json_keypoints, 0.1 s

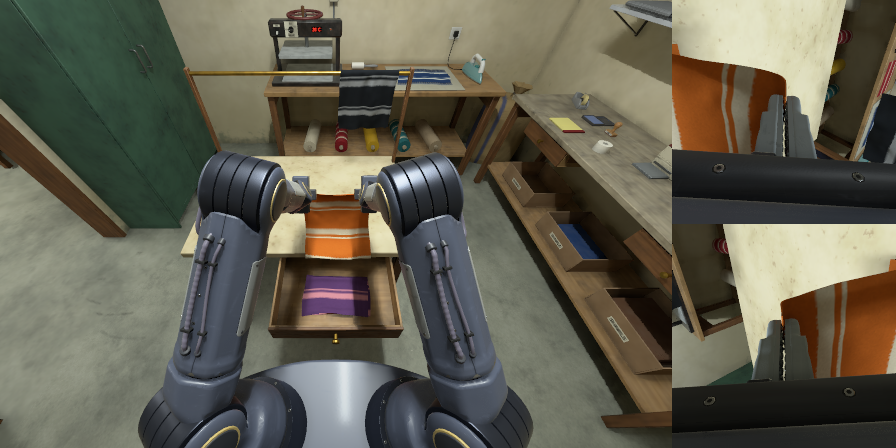R 686 -101 1008, 76 0 -65, -65 0 -76, 2. L 686 106 1006, 76 0 -65, 65 0 76, 2. Base. Head 0 50. Camera 51 0 1600, 64 0 -77, 0 -100 0
{"right": {"points": [595.0, -100.7, 1085.3, 693.5, -100.9, 1015.9, 679.3, -100.9, 999.2]}, "left": {"points": [595.1, 105.6, 1083.5, 693.4, 106.1, 1013.9, 679.1, 106.1, 997.2]}, "base": [0.0, 0.0, 0.000], "head": [0.000, 0.872]}

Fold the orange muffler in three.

{"right": {"points": [600.2, -100.3, 1080.4, 697.5, -100.5, 1009.6, 684.5, -100.5, 994.4]}, "left": {"points": [600.2, 105.3, 1079.4, 697.7, 105.6, 1008.7, 684.3, 105.6, 993.2]}, "base": [-0.1, 0.0, 0.000], "head": [0.002, 0.871]}
